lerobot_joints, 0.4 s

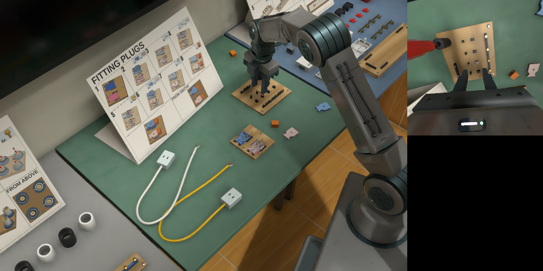R joints 20 40 -21 91 17 52 67, 522 -315 820, 0 0 -100, -91 40 0, 34. Torso joints 412. Base. Camera 146 788 1932, 30 -57 -76, -90 -44 -2
{"j1.pos": 20.1, "j2.pos": 40.0, "j3.pos": -20.7, "j4.pos": 91.0, "j5.pos": 16.5, "j6.pos": 52.3, "j7.pos": 67.3, "grip.pos": 31, "t1.pos": 411.8, "forward.pos": 0.0, "left.pos": 0.0, "turn_left.pos": 0.0}

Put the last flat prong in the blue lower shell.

{"j1.pos": 22.1, "j2.pos": 41.9, "j3.pos": -19.0, "j4.pos": 89.2, "j5.pos": 15.9, "j6.pos": 51.5, "j7.pos": 61.5, "grip.pos": 31, "t1.pos": 411.8, "forward.pos": 0.0, "left.pos": 0.0, "turn_left.pos": 0.0}
